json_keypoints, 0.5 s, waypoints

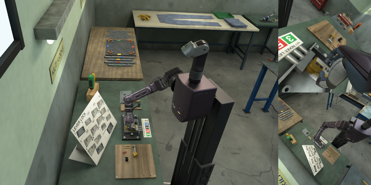R 249 -339 36, -2 2 -100, 23 97 1, 14, tips 14 21 91, 15 56 92, 6 38 54, -8 35 48, -18 35 44. Base. Camera 721 871 1270, -32 -75 -58, -94 34 7
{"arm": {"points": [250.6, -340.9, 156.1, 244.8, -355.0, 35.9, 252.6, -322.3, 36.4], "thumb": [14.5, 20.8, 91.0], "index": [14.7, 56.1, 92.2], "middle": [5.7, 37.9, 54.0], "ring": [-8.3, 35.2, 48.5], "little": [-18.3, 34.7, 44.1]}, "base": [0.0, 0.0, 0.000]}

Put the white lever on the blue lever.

{"arm": {"points": [250.2, -340.8, 152.3, 246.0, -348.4, 32.2, 250.6, -328.9, 32.4], "thumb": [14.1, 24.0, 89.4], "index": [15.4, 51.1, 90.3], "middle": [5.7, 38.0, 54.0], "ring": [-8.4, 34.4, 49.2], "little": [-18.1, 34.7, 44.1]}}
